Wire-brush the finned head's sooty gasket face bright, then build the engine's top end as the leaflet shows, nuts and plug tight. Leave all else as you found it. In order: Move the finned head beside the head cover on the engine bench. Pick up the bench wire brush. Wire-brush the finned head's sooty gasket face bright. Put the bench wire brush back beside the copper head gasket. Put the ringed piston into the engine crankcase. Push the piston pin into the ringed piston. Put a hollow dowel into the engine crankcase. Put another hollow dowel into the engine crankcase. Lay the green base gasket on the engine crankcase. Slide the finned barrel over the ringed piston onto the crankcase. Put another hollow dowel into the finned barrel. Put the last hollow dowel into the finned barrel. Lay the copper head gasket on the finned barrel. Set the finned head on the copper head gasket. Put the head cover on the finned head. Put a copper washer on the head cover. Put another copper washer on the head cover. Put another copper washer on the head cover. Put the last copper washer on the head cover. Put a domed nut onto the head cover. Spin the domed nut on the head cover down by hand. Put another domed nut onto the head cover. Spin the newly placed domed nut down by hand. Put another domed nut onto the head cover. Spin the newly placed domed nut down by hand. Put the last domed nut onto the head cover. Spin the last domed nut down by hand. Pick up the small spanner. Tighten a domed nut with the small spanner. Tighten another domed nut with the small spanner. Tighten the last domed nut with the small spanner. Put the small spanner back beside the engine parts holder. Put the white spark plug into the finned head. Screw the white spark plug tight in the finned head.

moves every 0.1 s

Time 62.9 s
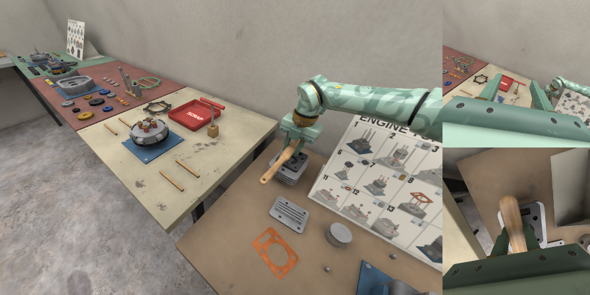C542 R562601355499600500575501434029e598529290 L441488320540526588591500459060e370525256 E500541

R507503460
R473503480
R459503509
R467503535
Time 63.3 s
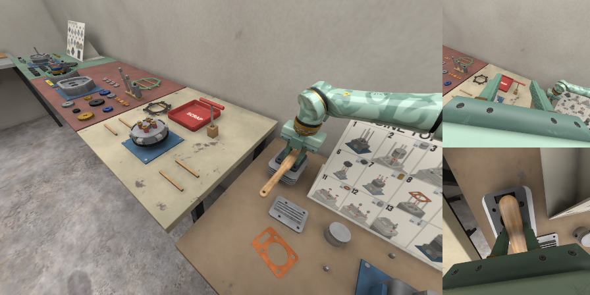C542 R556601349500600500575500434029e600529289 L441488320540526588591500459060e370525256 E500541

R495503535
R529503515
R545503487
R537503462
